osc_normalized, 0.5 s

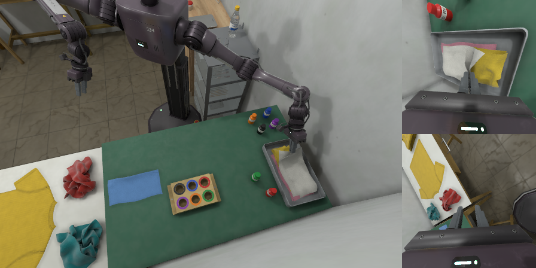R 433 -244 200, 49 -9 -87, -87 -11 -48, 28. L 296 838 95, 47 31 -83, -70 -44 -56, 2. Base. Camera 832 518 996, -44 -14 -89, -35 93 3

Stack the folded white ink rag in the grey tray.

[0.000, 0.000, 0.000, 0.000, 0.000, 0.000, 0.48, -0.103, -0.072, -0.186, -0.078, 0.092, 0.030, 1.00, 0.000, 0.000, 0.000]
